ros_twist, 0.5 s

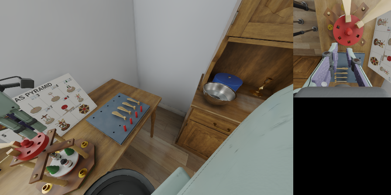R 557 156 318, -2 -2 -100, 90 43 -3, 20. Base. Head -35 43. Camera 224 -47 596, 60 -42 -68, -57 -82 0

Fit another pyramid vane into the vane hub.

twist: {linear: {x: 0.047, y: -0.160, z: -0.042}, angular: {x: 0.01, y: -0.02, z: -0.67}}
gripper: {position: 0.028}
cmd_vel: {linear: {x: 0.000, y: 0.000}, angular: {z: 0.000}}
head: {pan: 0.00, tilt: 0.00}
